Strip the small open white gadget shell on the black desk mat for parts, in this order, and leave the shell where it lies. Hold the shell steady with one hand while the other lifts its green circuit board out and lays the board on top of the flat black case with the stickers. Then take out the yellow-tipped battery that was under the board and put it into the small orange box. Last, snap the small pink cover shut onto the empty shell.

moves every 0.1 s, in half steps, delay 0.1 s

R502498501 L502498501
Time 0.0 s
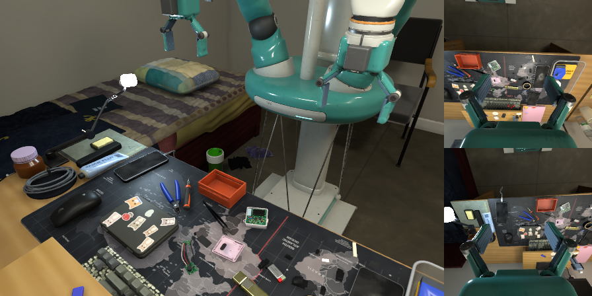C533 R473548425500600500579500439096e496491494 L553561367500600500579500439096e598491422

R502502501 L502502501
R502512501e500514500 L502512501e500514500
R499526502e500532500 L502526501e500530500
R499538502e500542500 L500538500e500542500
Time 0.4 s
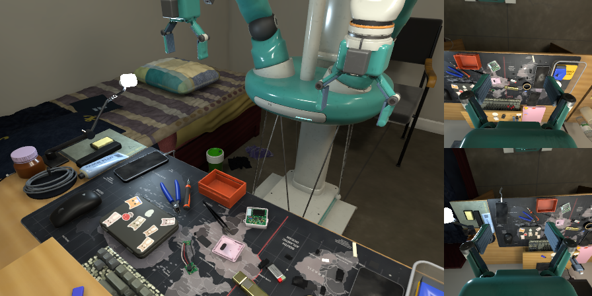C533 R473550426500600500579500439096e496492494 L553564367500600500579500439096e598492422

R500548500e499542502 L500548500e498544499
R502548501e499542502 L500548503e501542498
R502542501e500542500 L500542503e500542500
R502536501e500542500 L500536500e500542500
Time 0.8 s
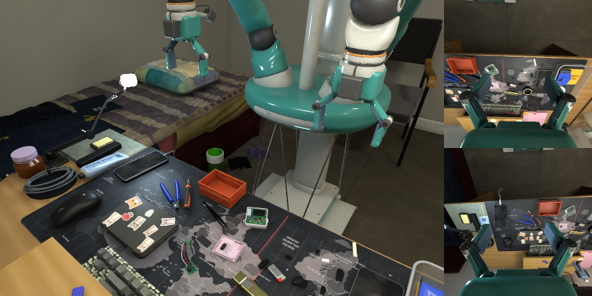C533 R473561426500600500579500439096e496501494 L553574367500600500579500439096e598501421

R502536501e500542500 L500536500e500542500
R502540501e500542500 L502540501e500542500
R502540501e500542500 L502540501e500542500
R500538503e500542500 L502538501e500542500
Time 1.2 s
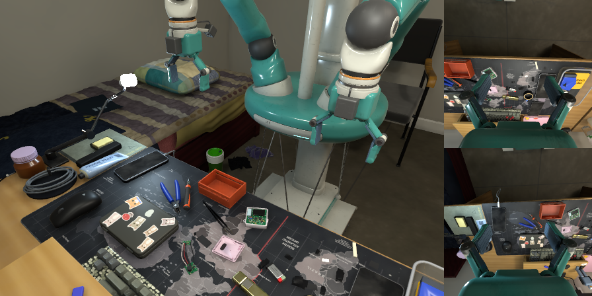C533 R473570426500600500579500439096e496510494 L553583367500600500579500439096e598510421

R500538500e500542500 L502538501e500542500
R500536500e500542500 L499536502e500540500
R502528501e500540500 L499528502e499540502
R502516501e502530501 L502516501e500530503
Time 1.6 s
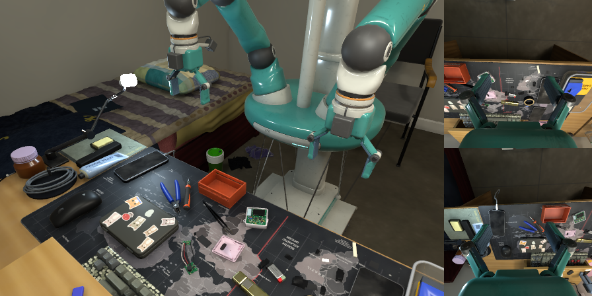C533 R473578425500600500579500439096e496519494 L553592367500600500579500439096e598519421

hold
L502496501
hold
hold
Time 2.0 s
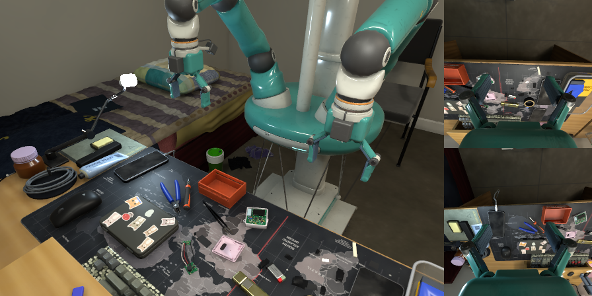C533 R473580425500600500579500439096e496523494 L553593367500600500579500439096e598523422

hold
R512504486495514494460 L495502507510488507460
R525510469488528486460 L489506512518472516460
R536516452485540480460 L482510514525460520460
R543518447483546476460 L480510515531454522460
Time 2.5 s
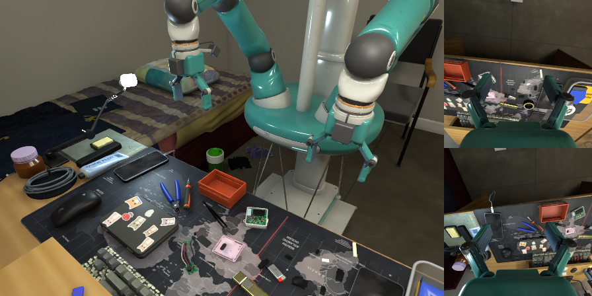C533 R475581422505600496573494432095e496523493 L552594368494600506585508447089e598524420

R544518445485550472460 L480510515534452522460
R543518447486552471460 L481510513534450522462
R540518447489552470460 L477510511535450520500
R539518449490552469460 L479508509536450518500
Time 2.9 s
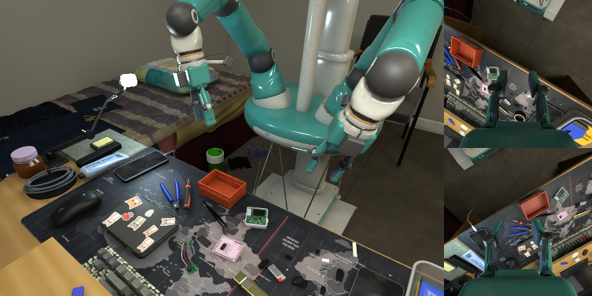C533 R484586410519596481541475412046e495526490 L547596371474594524594530484034e601528416

R538518451493552468469 L479508505534450517500
R535516454495552469500 L482508502536450515500
R532514454496550468500 L483508500536450515500
R531516456499550467500 L484508498537450514500
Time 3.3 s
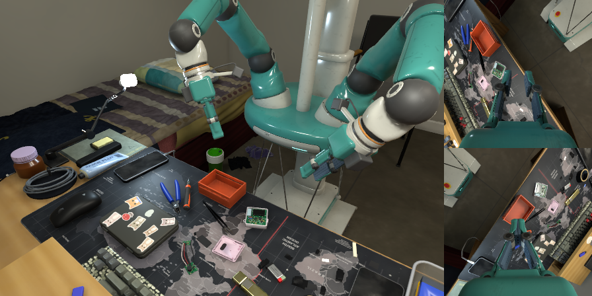C533 R492590400530589467498466406000e495528487 L543599372452581533587540528025e604531413

R528516456500550466500 L485508494537450514500
R526514457500550466500 L487508491538452515500
R523516460503548465500 L488508489540452513500
R523516460503548465500 L489508485540452513500
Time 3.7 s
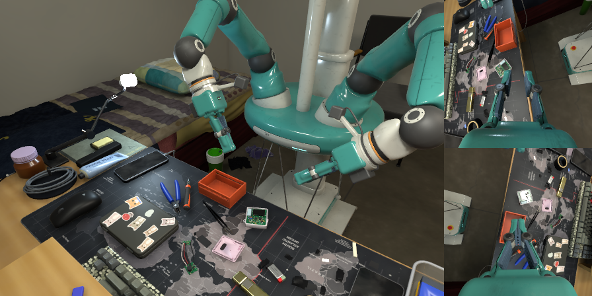C533 R498594390537581454456471415000e495531485 L539601370432566533565534568025e608533411

R521516461504548466500 L490506483538452512500
R522522462505548465500 L492510484539452511500
R522542459505540469500 L482522484539456511500
R522562459503530478500 L468538487532462510500
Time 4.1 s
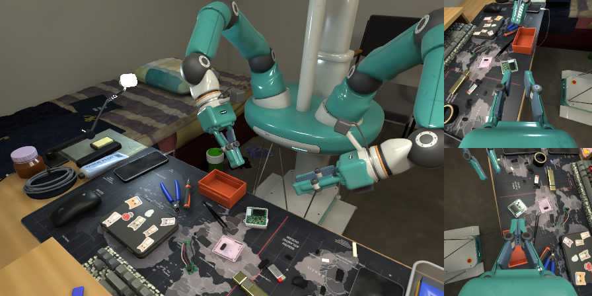C533 R502598381539573443424490436000e495534481 L537603367417551523534514593025e611535409

R519566467501518488500 L459546495518478506500
R515554479 L459542505506492502500
R509528491 L474524506
R502508497
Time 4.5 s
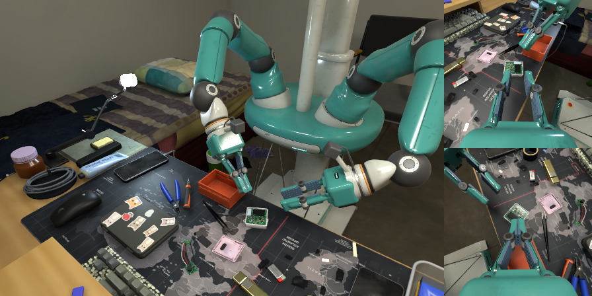C533 R506612374538570439415500448000e496542475 L529613366411544515516500599025e608541406

hold
hold
hold
hold
R502494501 L500496503
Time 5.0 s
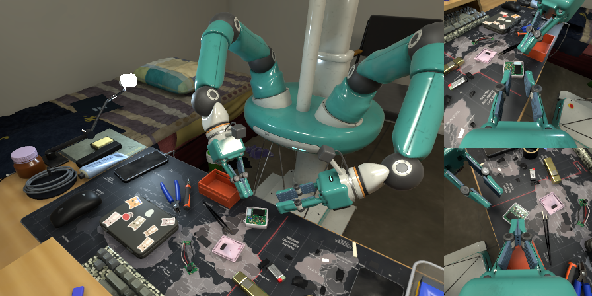C533 R506613373537570439415500448000e496543474 L528614366411544515516500599025e607542405

R500492503 L500494503
hold
L502496501
R502498501
hold
R502504497 L492502501
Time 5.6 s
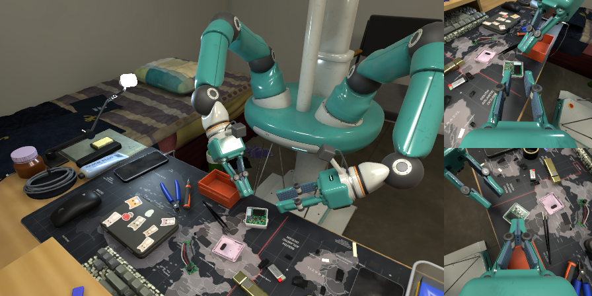C533 R507612374537570439415500448000e496543474 L528613366411544515516500599025e607541405

R505518493501500498500 L475510504
R505528489 L464518506499502502500
R505528489 L465520507
R506520492 L474518506
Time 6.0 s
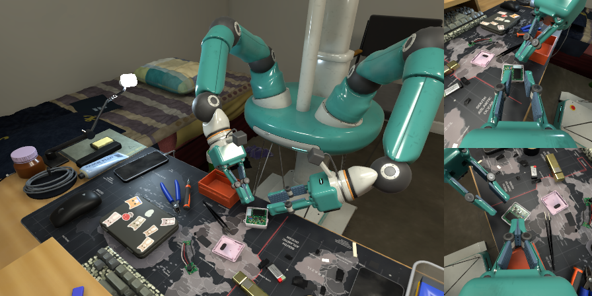C533 R507617372538570439415501448000e496546472 L522617367411544515517500599025e604544404

R505516496 L482512504
R501512498 L490510503
R500510500 L497508500
R500510500
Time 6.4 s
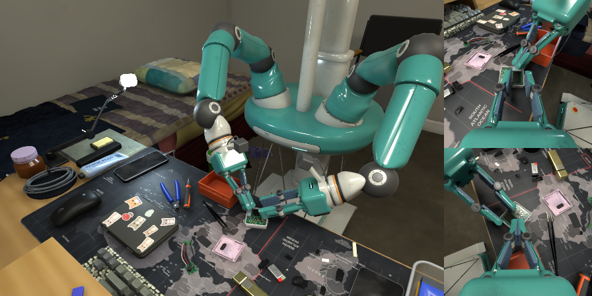C533 R508620371538569439415500448000e497549471 L519620368411544515517501599025e601546403

L501502498
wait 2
L500500500501500498488
hold
L500500500500500500500
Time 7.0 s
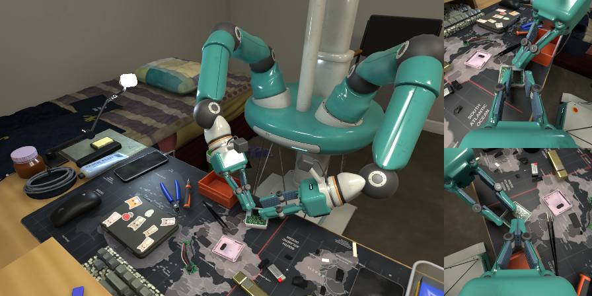C533 R508620371538569439415501448000e497549470 L519620368411544515517500599025e601547403

hold
hold
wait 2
L502500501500500500495
hold
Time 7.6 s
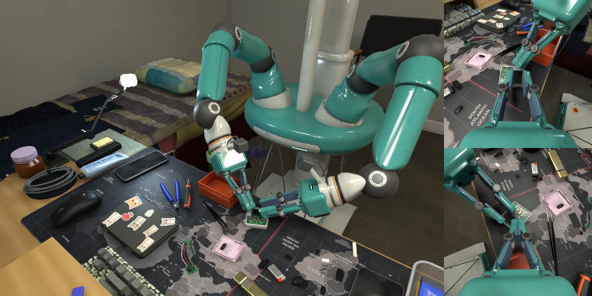C533 R508620371538569439415501448000e497549470 L519620367411543515517500599017e601547403

hold
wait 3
L499496502
L499492502
L503486500
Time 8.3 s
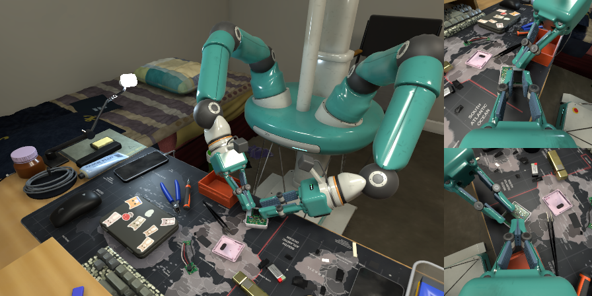C533 R508620371538569439415501448000e497549470 L519620367411543515517501599017e601547403

L505484496
L506480487
L507476476
L498466457
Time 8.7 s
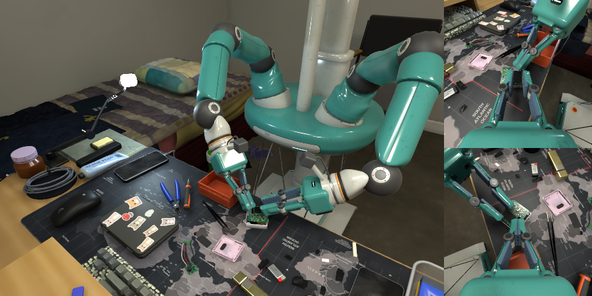C533 R508620371538569439415501448000e497549470 L520617366411543515517501599017e602546404

L482460446
L445468461500498500500
L412480482
L394492501500496500500
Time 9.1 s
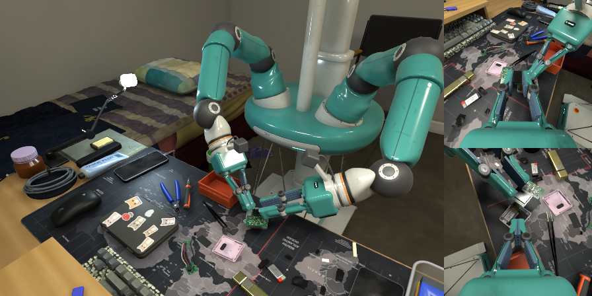C533 R508620371538569439415501448000e497549471 L515610357411544515517500599017e598549403

L390496510
L388500513499494502500
L389500512
L390500513500496500500
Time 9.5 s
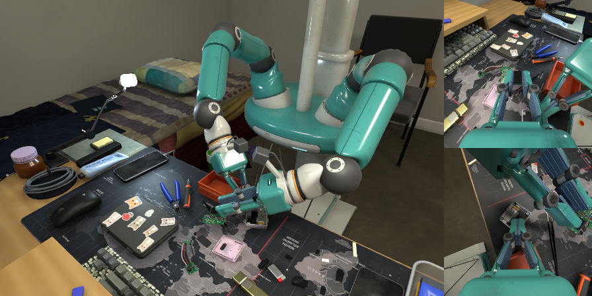C533 R508620371538569439415501448000e497549470 L492609359411544513515500599017e584555404

L392500514500496500500
L408504513
L430510509500496503500
L460518504
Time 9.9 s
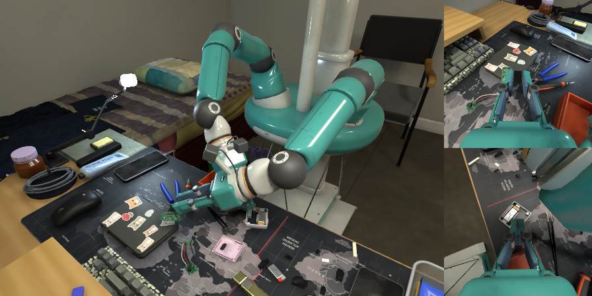C533 R508620371538569439415501448000e497549470 L471610362411544511513500599017e568567408

L482526502
L496528499
L498526499
L500516500
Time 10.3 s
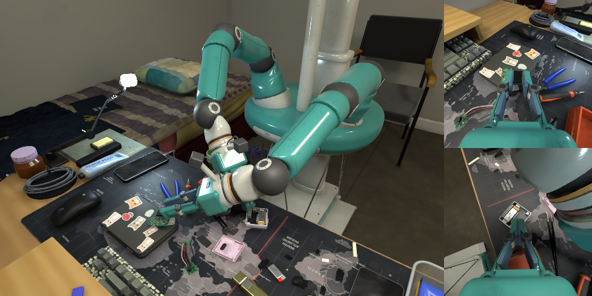C533 R508620371538569439415501448000e497549470 L465615362410543510511500599017e564575409

hold
hold
L500500500500500500512
hold
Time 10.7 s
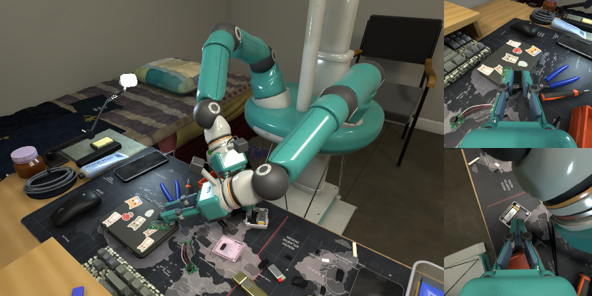C533 R508620371538569439415501448000e497549470 L465617362410543510511500599017e563576409

hold
hold
L501492498
L504466498498502499500
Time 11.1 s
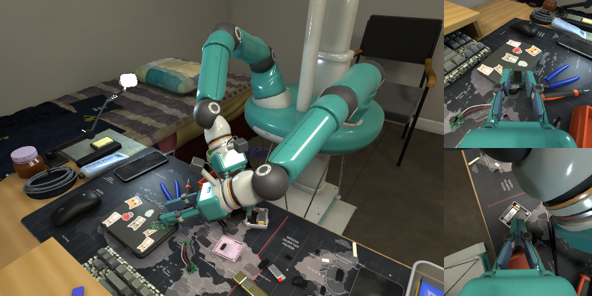C533 R508620371538569439415501448000e497549470 L465617362410543510511500599029e563576409

L511442498493506495500
L538442495477518491500
R500512500 L570458491462530485500
R500520500 L589470485456538479500
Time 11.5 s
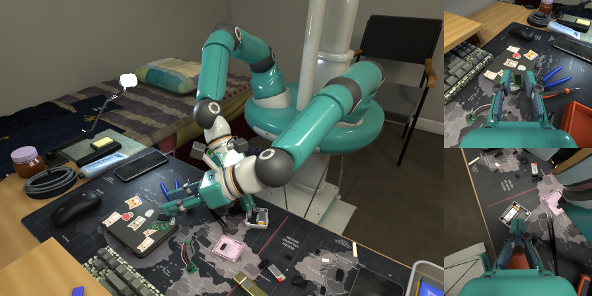C533 R508620371538569439415501448000e497549470 L469608362412547512517507598029e565569409

R500528500 L594476486456540476500
R500530500 L600482483455540473500
L603482483458540470500
L599488482460540467500
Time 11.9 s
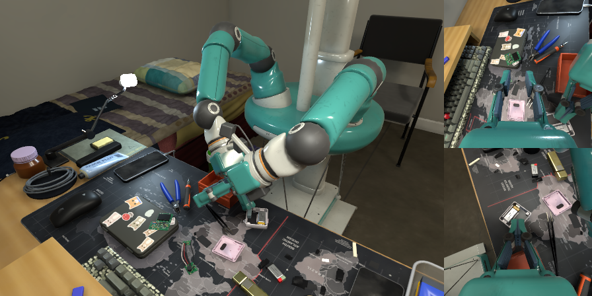C533 R508620371539568438415500448000e496549470 L489603359426565516546533582029e574559407

L589496482460540467500
L572506485460538467500
L558516487458538465500
L543524491457538467500
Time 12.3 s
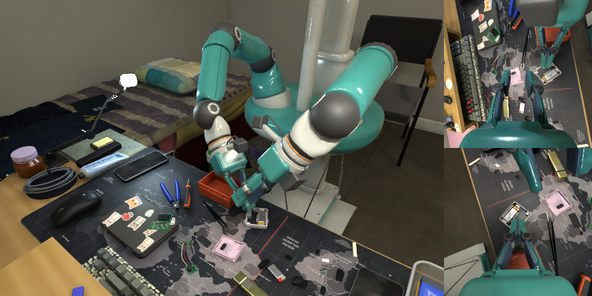C533 R508620371539568438415500448000e496549470 L508601355447584512574540554029e579551408

L535526493458540470500
L527526492459542471500
L522528493461542472500
L515532506464544475500
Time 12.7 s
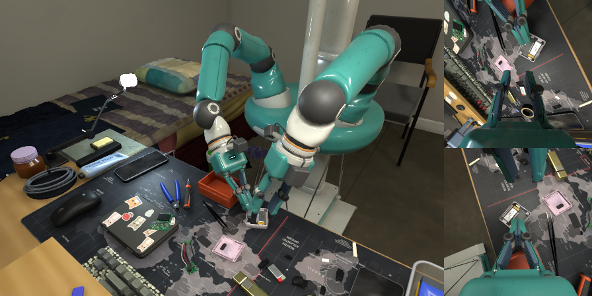C533 R508620371539568438415500448000e496549470 L516606354468595495593532517029e580543411

L511534520466542478500
L502534536479526488500
L492530546493510495500
L492518531
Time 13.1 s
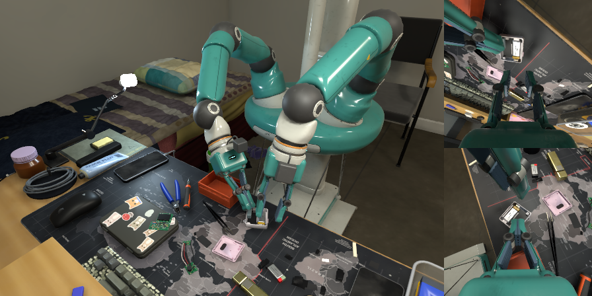C533 R508620371539568438415500448000e496549470 L518613358478596481597519484029e581536416

hold
hold
hold
hold
hold
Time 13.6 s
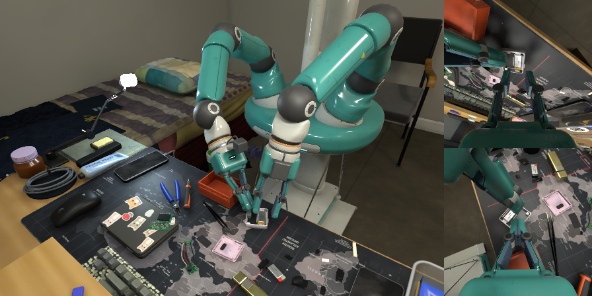C533 R508620371539568438415500448000e496549470 L518615363479596481597518484029e581534417

L498504496
L496506495
hold
hold
hold
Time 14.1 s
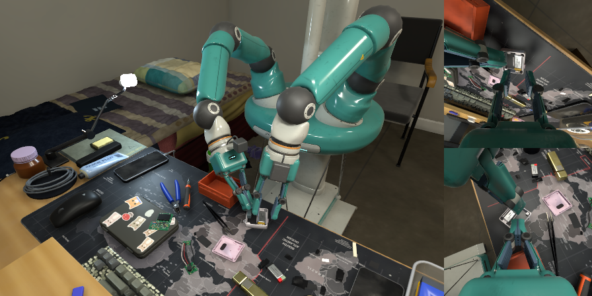C533 R508620371539568438415500448000e496549470 L517616362479596481597518484029e581535417

L497514498500500497500
L496526499500498497500
L496528499
L498522499
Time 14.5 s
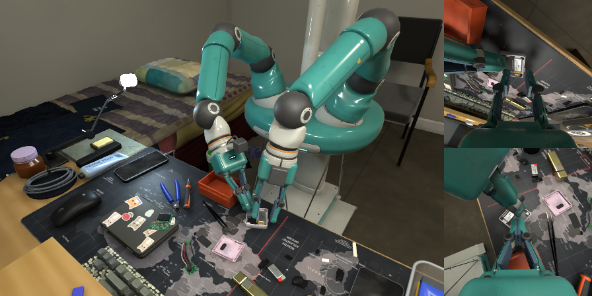C533 R508620371539568438415500448000e496549470 L517619363480596480597517484029e580536416

L500514497
L501508496
L508504496
L512502496
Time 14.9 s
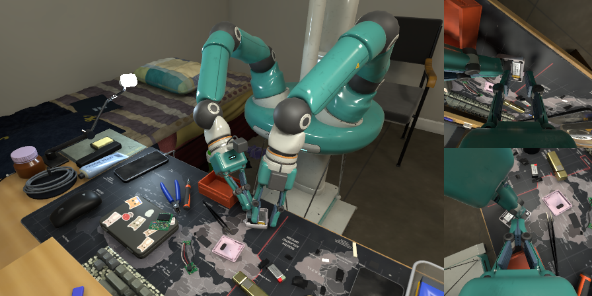C533 R508620371539568438415500448000e496549470 L517622362480596480597517484029e579537416

L510496497
L508494496
L508494496
hold
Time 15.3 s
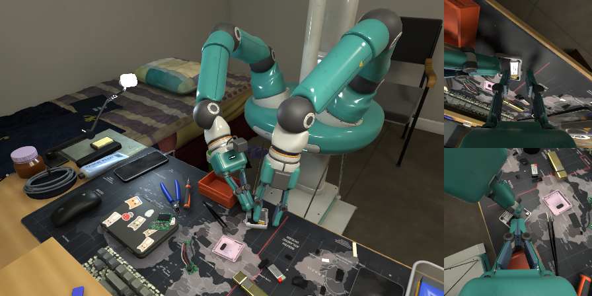C533 R508620371539568438415500448000e496549470 L518621362479596480597518484030e580536416

L505498496
hold
L494500498
L484502501
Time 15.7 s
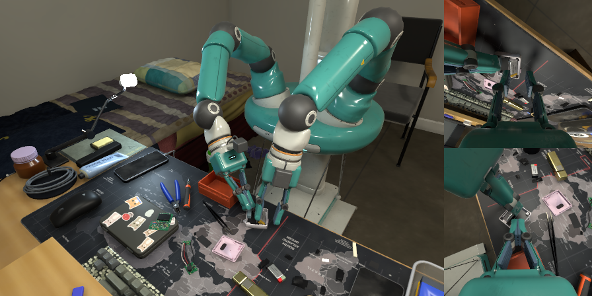C533 R508620371539568438415500448000e496549470 L519620362479596480597518484029e581536416

L484508501
L491512499
L498510496
L502506497
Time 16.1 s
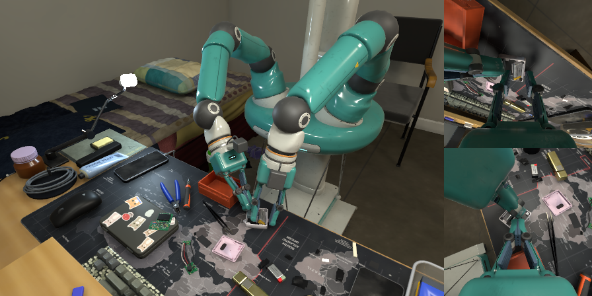C533 R508620371539568438415500448000e496549470 L517622363480596480597517484029e579537416

L508502496
L512500496
L511496495
L511496495
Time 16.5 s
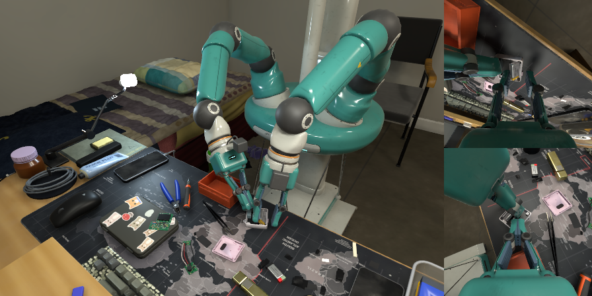C533 R508620371539568438415500448000e496549470 L518621362479596480597518484030e580537416

L508498496
L502496497
L501496498
L501496498
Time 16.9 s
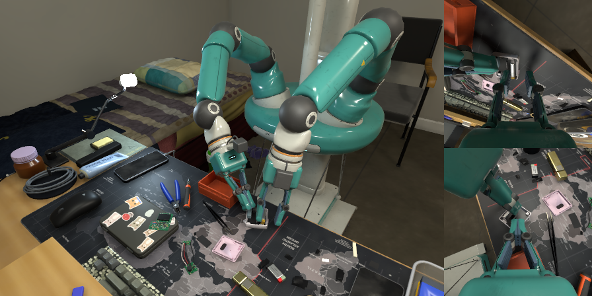C533 R508620371539568438415500448000e496549470 L520621362480596480597517484029e581536416

L494498498
L487500498504500498500
L485502497517502493500
L486504495531506488500
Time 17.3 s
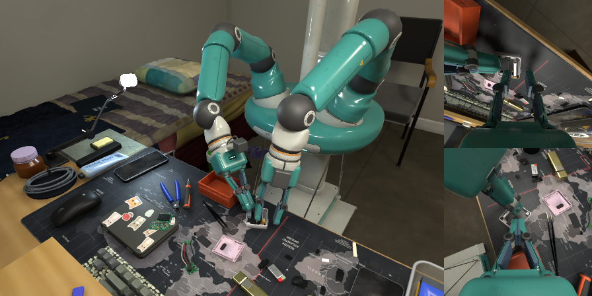C533 R508620371539568438415500448000e496549470 L518620362481597482598516485029e580536416

L491502496526504491500
hold
L501500498503500500500
hold
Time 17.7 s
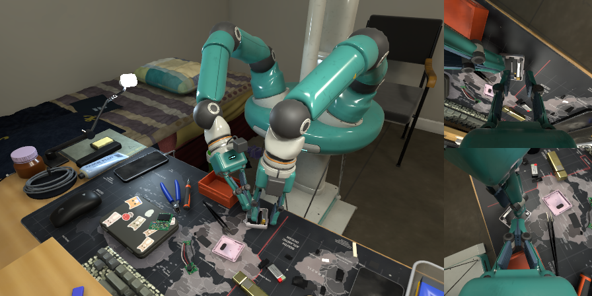C533 R508620371539568438415500448000e496549470 L517620362486599497598513485029e575545413

hold
L497502498500500500471
hold
L500500497
hold
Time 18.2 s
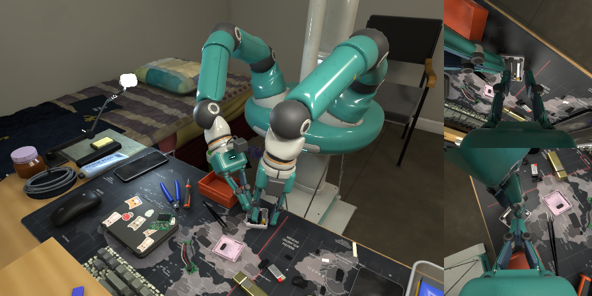C533 R508620371539568438415500448000e496549470 L517620362486599497598514484024e574545413

L500500497
hold
hold
hold
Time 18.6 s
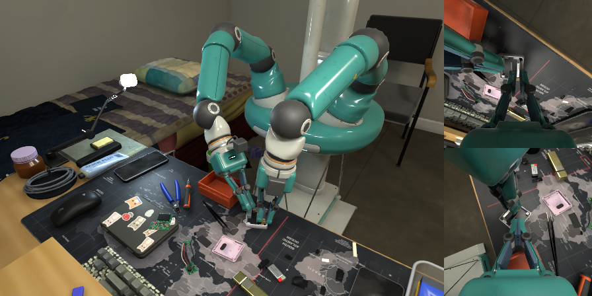C533 R508620371539568438415500448000e496549470 L517620362486599497598513484007e575545413

L500498497
L500494497
L498490499
L497488498
L497486498
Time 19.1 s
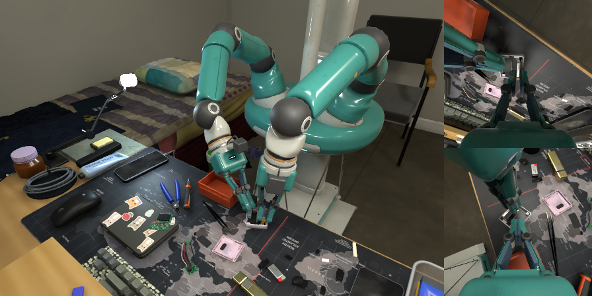C533 R508620371539568438415500448000e496549470 L517619362486599497598514484007e575545413

L500486497
L500484497
L498482499
L498488499
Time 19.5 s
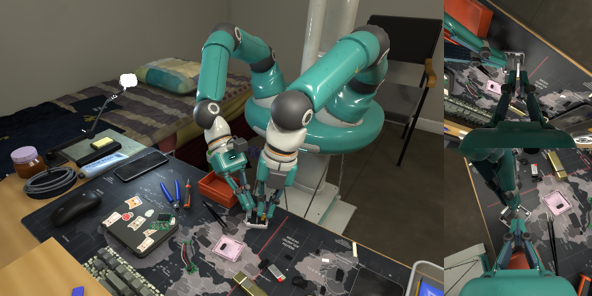C533 R508620371539568438415500448000e496549470 L517615362486599497598514484007e575544413

hold
hold
R498494503 L498492496
R494460508 L500482497
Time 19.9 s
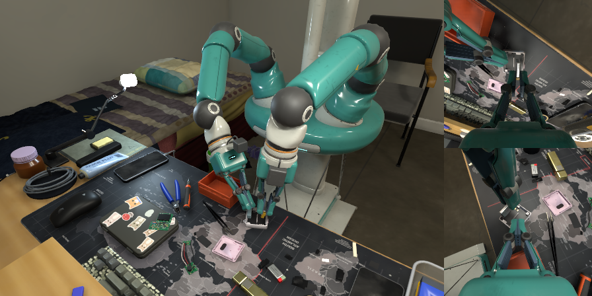C533 R508620371538568438415500448000e496549470 L517614362486599497598513484007e575543414

R483424527501500498500 L500472500
R470412552501498491500 L500468507
R452440574507498480500 L482478522
R441474586510498468500 L464492541
